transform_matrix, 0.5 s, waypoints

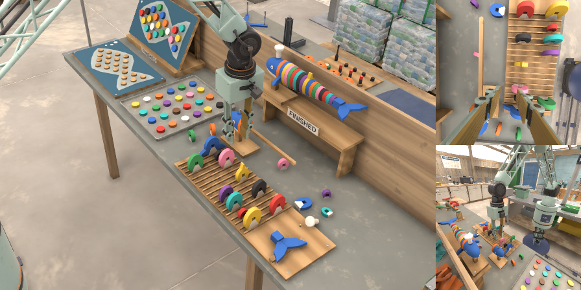R 722 -483 130, 6 3 -100, -83 56 -3, 42. Base. Camera -346 -917 1027, 70 33 -63, 43 -90 0
matrix: -0.554 -0.831 0.059 0.722 -0.831 0.556 0.029 -0.483 -0.056 -0.033 -0.998 0.130; gripper: 0.042
base: 0.000 0.000 0.000

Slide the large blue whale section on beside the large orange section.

matrix: -0.490 -0.872 -0.002 0.729 -0.872 0.490 0.007 -0.399 -0.006 0.005 -1.000 0.108
